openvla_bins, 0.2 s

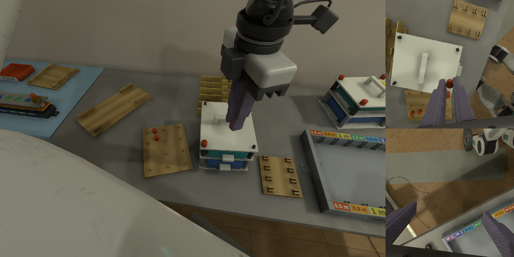R 497 212 185, 0 62 78, -69 -56 45, 128. L 89 -17 383, -1 62 78, 29 75 -59, 14. Base. Head 29 52. Camera 495, 0 -62 -78

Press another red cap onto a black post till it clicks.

128 128 128 128 128 128 255 158 135 128 127 121 120 0 128 128 128 128 128
